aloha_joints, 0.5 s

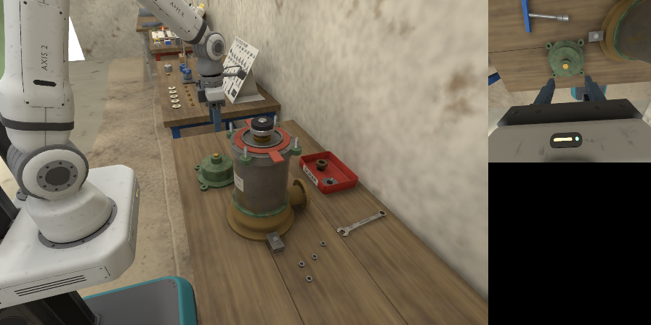R joints -30 14 119 0 47 28, 431 218 215, 0 0 -100, 3 -100 0, 59. Torso joints 434. Base. Camera 328 -515 582, 21 79 -58, 96 -26 -2
[-0.532, 0.247, 2.074, 0.000, 0.824, 0.497, 0.54, 0.434, 0.000, 0.000, 0.000]

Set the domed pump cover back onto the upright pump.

[-0.565, 0.390, 2.130, 0.004, 0.624, 0.529, 0.49, 0.434, 0.000, 0.000, 0.000]
